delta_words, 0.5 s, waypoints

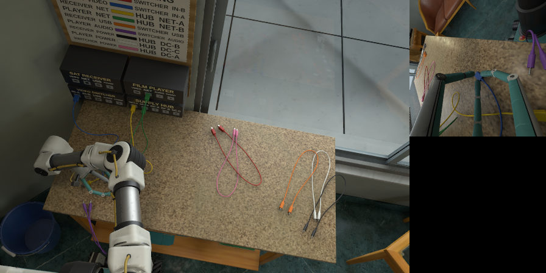R -250 1372 419, 66 69 -29, -64 72 28, 17, tips 0 -15 200, 13 7 199, -13 7 199. Base. Camera 1419, 8 89 44, 100 -8 0

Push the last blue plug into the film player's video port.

R right 9 down 30 away 10 tipnear 1 tipright 2 open 1t500500500i500500500m500500500 B500500500
